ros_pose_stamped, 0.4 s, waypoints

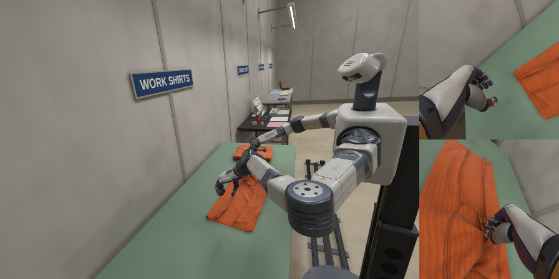R 637 -244 67, 0 0 -100, 40 92 0, 0, tips 16 43 123, 22 52 126, 3 51 126, -13 50 122, -29 52 109. L 528 298 273, 9 0 -100, -99 -5 -9, 30, tips 15 -24 124, 21 -69 125, 4 -69 126, -13 -70 121, -28 -72 109. Base. Camera 175 948 795, 51 -79 -33, -86 -51 -11
right_pose: {position: {x: 0.6369, y: -0.2439, z: 0.0671}, orientation: {x: -0.202, y: -0.979, z: 0.001, w: 0.001}}
right_gripper: {position: 0.0000}
right_thumb: {thumb_x: 0.0158, thumb_y: 0.0430, thumb_z: 0.1234}
right_index: {index_x: 0.0221, index_y: 0.0518, index_z: 0.1258}
right_middle: {middle_x: 0.0026, middle_y: 0.0507, middle_z: 0.1258}
right_ring: {ring_x: -0.0128, ring_y: 0.0500, ring_z: 0.1218}
right_little: {little_x: -0.0286, little_y: 0.0525, little_z: 0.1093}
left_pose: {position: {x: 0.5282, y: 0.2979, z: 0.2729}, orientation: {x: -0.724, y: 0.688, z: -0.031, w: 0.032}}
left_gripper: {position: 0.0303}
left_thumb: {thumb_x: 0.0151, thumb_y: -0.0240, thumb_z: 0.1244}
left_index: {index_x: 0.0205, index_y: -0.0693, index_z: 0.1250}
left_middle: {middle_x: 0.0041, middle_y: -0.0693, middle_z: 0.1255}
left_ring: {ring_x: -0.0128, ring_y: -0.0700, ring_z: 0.1212}
left_little: {little_x: -0.0277, little_y: -0.0721, little_z: 0.1092}
base: {forward: 0.0000, left: 0.0000, turn_left: 0.000}

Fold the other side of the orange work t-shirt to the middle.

right_pose: {position: {x: 0.6370, y: -0.2439, z: 0.0671}, orientation: {x: -0.202, y: -0.979, z: 0.001, w: 0.001}}
right_gripper: {position: 0.0331}
right_thumb: {thumb_x: 0.0148, thumb_y: 0.0231, thumb_z: 0.1241}
right_index: {index_x: 0.0212, index_y: 0.0709, index_z: 0.1249}
right_middle: {middle_x: 0.0042, middle_y: 0.0703, middle_z: 0.1250}
right_ring: {ring_x: -0.0124, ring_y: 0.0690, ring_z: 0.1213}
right_little: {little_x: -0.0278, little_y: 0.0704, little_z: 0.1090}
left_gripper: {position: 0.0302}
left_thumb: {thumb_x: 0.0151, thumb_y: -0.0241, thumb_z: 0.1244}
left_index: {index_x: 0.0205, index_y: -0.0694, index_z: 0.1250}
left_middle: {middle_x: 0.0041, middle_y: -0.0691, middle_z: 0.1255}
left_ring: {ring_x: -0.0129, ring_y: -0.0701, ring_z: 0.1212}
base: {forward: 0.0000, left: -0.0001, turn_left: 0.000}
